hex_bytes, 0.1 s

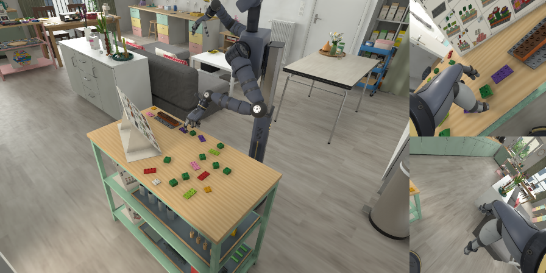R -21 429 1921, 0 100 0, -92 0 38, 96, tips 15 -12 123, 21 106 124, 4 106 125, -13 107 122, -28 104 102. L -52 842 1300, 0 100 -1, 81 0 59, 74, tips 15 -3 125, 24 -92 126, 6 -92 125, -10 -40 66, -21 -39 60. Base. Camera 893, 1 57 82, 100 -3 0

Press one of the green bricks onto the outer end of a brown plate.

8008008008008008000008008008008008008008008008008008008008008008008037FF86A7F181480172780A7CF80180183280380082A7FF800800800800800800800800800
